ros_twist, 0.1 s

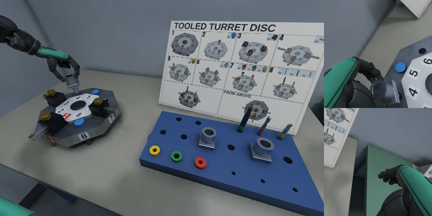R 373 -400 306, 0 1 -100, 90 -43 0, 96, tips 15 -12 123, 21 106 124, 4 106 125, -13 107 122, -28 104 102. L 547 580 126, 0 1 -100, -86 51 1, 33, tips 15 -23 124, 24 -70 125, 6 -71 125, -10 -43 56, -22 -42 51. Base. Head 17 32. Camera 153 27 387, 72 25 -64, 29 -96 -4

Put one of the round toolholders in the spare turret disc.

right_twist: {linear: {x: 0.000, y: 0.000, z: 0.000}, angular: {x: 0.00, y: 0.00, z: 0.00}}
right_gripper: {position: 0.096}
right_thumb: {thumb_x: 0.000, thumb_y: 0.000, thumb_z: 0.000}
right_index: {index_x: 0.000, index_y: 0.000, index_z: 0.000}
right_middle: {middle_x: 0.000, middle_y: 0.000, middle_z: 0.000}
right_ring: {ring_x: 0.000, ring_y: 0.000, ring_z: 0.000}
right_little: {little_x: 0.000, little_y: 0.000, little_z: 0.000}
left_twist: {linear: {x: -0.011, y: -0.001, z: -0.021}, angular: {x: 0.09, y: -0.02, z: 0.06}}
left_gripper: {position: 0.018}
left_thumb: {thumb_x: 0.000, thumb_y: 0.000, thumb_z: 0.000}
left_index: {index_x: 0.000, index_y: 0.000, index_z: 0.000}
left_middle: {middle_x: 0.000, middle_y: 0.000, middle_z: 0.000}
left_ring: {ring_x: 0.000, ring_y: 0.000, ring_z: 0.000}
left_little: {little_x: 0.000, little_y: 0.000, little_z: 0.000}
cmd_vel: {linear: {x: 0.000, y: 0.000}, angular: {z: 0.00}}
head: {pan: 0.00, tilt: 0.00}
